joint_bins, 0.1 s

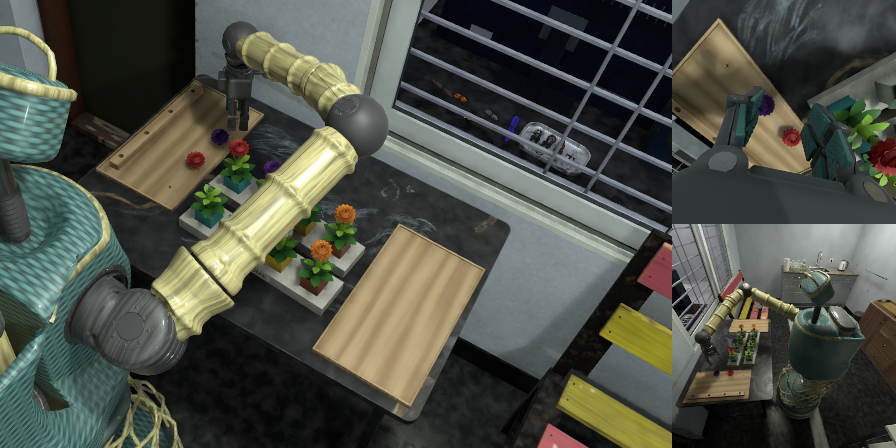R joints 114 17 62 91 114 71 -63, 766 53 145, -1 0 -100, -80 -60 1, 60. Torso joints 533. Base. Camera -382 -664 1428, 60 20 -77, 48 -86 15

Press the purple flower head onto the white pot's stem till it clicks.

124 123 127 124 126 125 130 136 128 128 128 128
